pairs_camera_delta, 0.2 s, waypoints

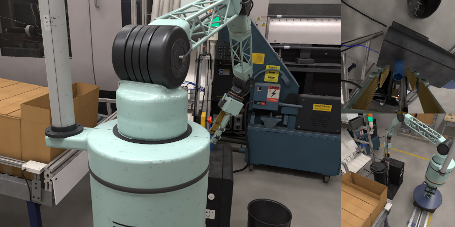R 233 128 1574, -43 87 24, 8 30 -95, 66. Base. Camera 1268, 2 -95 -30

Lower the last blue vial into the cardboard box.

position x=+0 y=+0 z=+0 grip=-40 | base forward=+0 left=+0 turn_left=+0.0
